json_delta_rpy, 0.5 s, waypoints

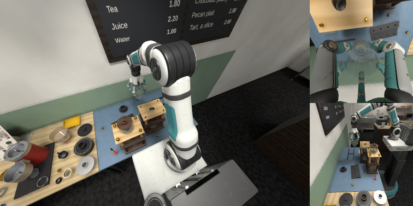R 592 25 395, 1 1 -100, 87 48 1, 86, tips 0 -51 146, 48 -16 146, 30 41 146, -30 41 146, -48 -16 146. Base. Head -25 52. Camera 11 155 972, 56 -26 -79, -42 -91 0

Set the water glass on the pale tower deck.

{"arm": {"position": {"x": -113.9, "y": -42.7, "z": 39.2}, "rotation": {"roll": -0.3, "pitch": 0.7, "yaw": 0.5}, "grip": 0.44, "thumb": {"thumb_x": 0.0, "thumb_y": 15.7, "thumb_z": -3.6}, "index": {"index_x": -21.6, "index_y": 7.1, "index_z": -5.5}, "middle": {"middle_x": -13.6, "middle_y": -18.5, "middle_z": -5.6}, "ring": {"ring_x": 13.0, "ring_y": -18.6, "ring_z": -5.6}, "little": {"little_x": 21.7, "little_y": 7.3, "little_z": -5.6}}, "base": {"forward": 0.0, "left": 0.2, "turn_left": 0.0}}
